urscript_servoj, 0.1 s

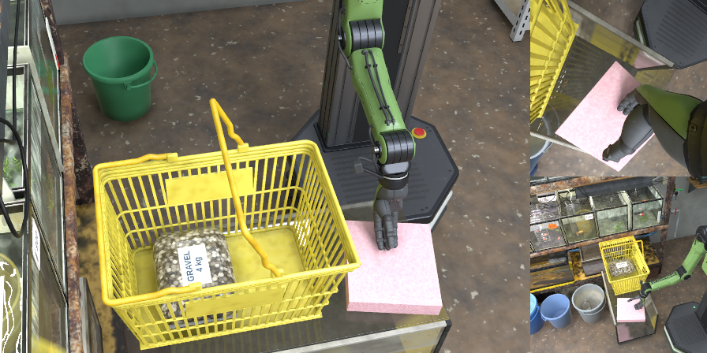R joints 9 0 70 -59 -170, 529 -191 574, 83 -10 -54, -53 13 -84, 76, tips 15 0 125, 21 92 126, 4 91 125, -12 94 122. Torso joints 639. Camera 1329 -681 1799, -64 16 -75, 21 98 3
servoj([0.1529, 0.0016, 1.2282, -1.0253, -2.9724])
rq_move(52)
set_thumb([0.015, 0.000, 0.125])
set_index([0.021, 0.092, 0.126])
set_middle([0.004, 0.091, 0.125])
set_ring([-0.012, 0.094, 0.122])
set_torso([0.639])

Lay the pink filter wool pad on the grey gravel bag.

servoj([0.1079, 0.0017, 1.2949, -1.0975, -2.9807])
rq_move(47)
set_index([0.021, 0.093, 0.126])
set_middle([0.004, 0.094, 0.125])
